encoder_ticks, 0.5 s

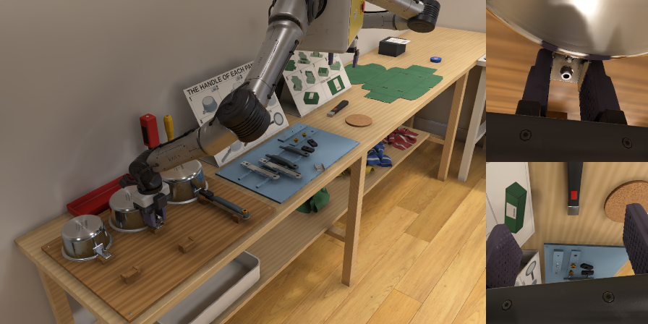R joints -67 18 46 133 57 -84 -105, 29 -465 182, 1 14 -99, -100 6 0, 94. L joints 2 62 -27 74 66 -61 -22, 349 595 45, 0 0 -100, -34 -94 0, 28. Torso joints 591. Base. Camera -321 1497 865, 34 -79 -51, -93 -37 -4
1291,2254,2576,3563,2696,1092,857,94,2065,2752,1740,2894,2804,1359,1798,28,591,0,0,2048

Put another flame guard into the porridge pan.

1291,2254,2576,3563,2696,1092,858,94,2075,2733,1734,2867,2796,1366,1785,0,591,0,0,2048
